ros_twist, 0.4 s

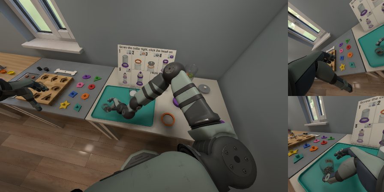R 503 87 58, 26 78 -57, 95 -32 -1, 65, tips 12 1 105, 20 78 106, 5 78 106, -8 34 55. L 463 280 299, 0 -1 -100, -100 0 0, 81, tips 13 10 103, 18 -89 104, 3 -89 105, -11 -90 102. Base. Head -20 54. Camera 123 -24 612, 55 -20 -81, -34 -94 0

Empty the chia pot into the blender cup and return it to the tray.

right_twist: {linear: {x: 0.013, y: 0.040, z: -0.032}, angular: {x: 0.00, y: 0.00, z: 0.00}}
right_gripper: {position: 0.057}
right_thumb: {thumb_x: 0.000, thumb_y: 0.008, thumb_z: 0.000}
right_index: {index_x: 0.000, index_y: -0.007, index_z: 0.000}
right_middle: {middle_x: 0.000, middle_y: -0.007, middle_z: 0.000}
right_ring: {ring_x: 0.000, ring_y: 0.000, ring_z: 0.000}
left_twist: {linear: {x: 0.001, y: 0.001, z: -0.001}, angular: {x: 0.00, y: 0.00, z: 0.00}}
left_gripper: {position: 0.081}
left_thumb: {thumb_x: 0.000, thumb_y: 0.000, thumb_z: 0.000}
left_index: {index_x: 0.000, index_y: 0.000, index_z: 0.000}
left_middle: {middle_x: 0.000, middle_y: 0.000, middle_z: 0.000}
left_ring: {ring_x: 0.000, ring_y: 0.000, ring_z: 0.000}
cmd_vel: {linear: {x: 0.000, y: 0.000}, angular: {z: 0.000}}
head: {pan: 0.00, tilt: 0.00}
